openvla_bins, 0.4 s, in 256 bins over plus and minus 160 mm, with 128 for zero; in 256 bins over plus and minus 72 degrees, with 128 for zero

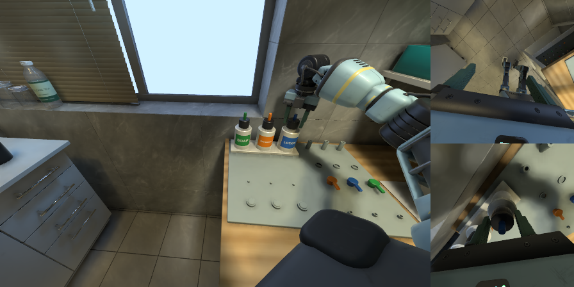R 322 -87 624, 0 80 60, 78 38 -50, 52. L -321 100 43, 0 80 60, 84 -32 44, 110. Base. Head -33 36. Camera 456, 0 -80 -59

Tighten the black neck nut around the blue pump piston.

128 128 128 128 63 80 121 128 128 128 128 128 128 255 128 128 128 128 128
